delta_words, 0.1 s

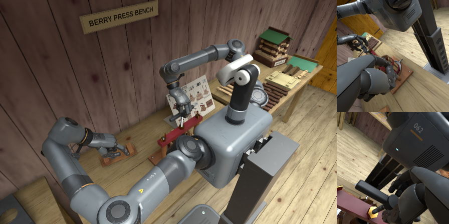R 66 674 779, 0 100 -1, 58 -1 -81, 40, tips 17 18 124, 26 75 125, 6 75 125, -13 40 66. L -238 653 479, 0 100 0, -89 0 -46, 0, tips 35 -77 94, 30 -110 121, 6 -41 65, -13 -37 59. Base. Camera 1057, -1 66 75, 100 1 0

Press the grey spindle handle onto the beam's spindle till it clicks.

R up 12 open 1t500500500i500500500m500501500r500500501 L right 0t500500500i500501500m500500500r500499501 B500500500
